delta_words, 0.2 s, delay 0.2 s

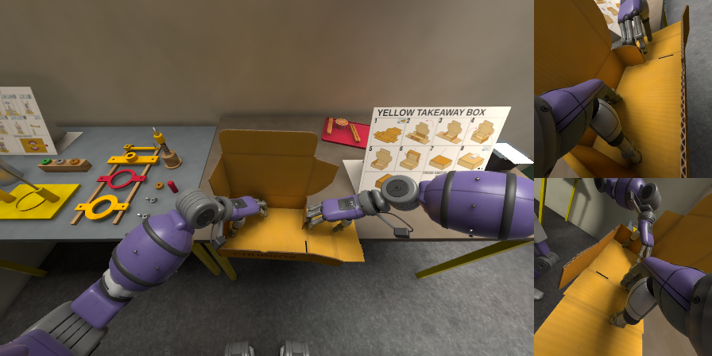R 172 509 236, -15 99 3, -98 -16 10, 62, tips 15 8 124, 22 85 126, 4 85 125, -13 86 122. L -55 526 256, 1 100 3, -80 3 -59, 96, tips 15 14 122, 21 -106 124, 4 -109 125, -12 -107 122. Base. Head -1 50. Camera 1320, 0 76 65, 100 0 0

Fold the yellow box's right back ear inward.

R left 52 down 8 away 5 tipaway 5 ccw 3 tipright 7 open 1t500500500i499500499m500501500r500500500 L left 2 down 13 near 2 tipaway 0 close 5t503491502i500500500m500505501r500500499 B500500500
